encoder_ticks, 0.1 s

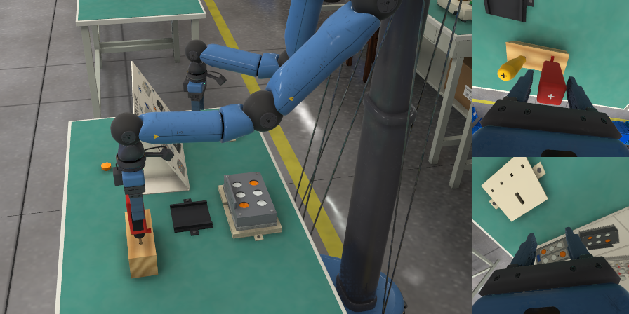R joints 25 0 98 0 -98 -6, 404 -366 112, 0 0 -100, 33 94 0, 58. L joints 2 38 58 0 -96 -2, 649 231 196, -1 -1 -100, 0 100 -1, 66. Torso joints 827. Base. Camera 650 1370 1089, -18 -81 -56, -98 21 1
2334,2048,3163,2051,933,1980,58,2067,2478,2703,2053,955,2029,66,827,0,0,2048

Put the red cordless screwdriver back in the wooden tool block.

2334,2047,3163,2051,934,1981,62,2068,2481,2771,2053,881,2029,66,827,0,0,2048
